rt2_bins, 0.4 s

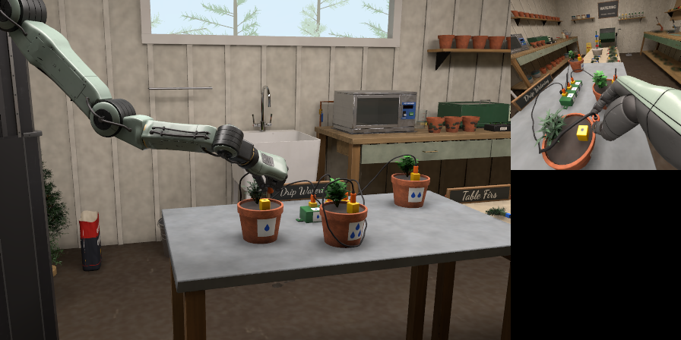R 676 385 199, -39 51 -77, 77 64 4, 0, tips 8 43 146, 24 68 150, 8 54 75, -14 52 67. Base. Camera 1406 -779 543, -54 81 -21, 83 56 0

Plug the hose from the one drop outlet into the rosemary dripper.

0 128 130 127 128 128 128 255 127 117 133 126 139 133 128 128 128 128 128 127 128 128 128
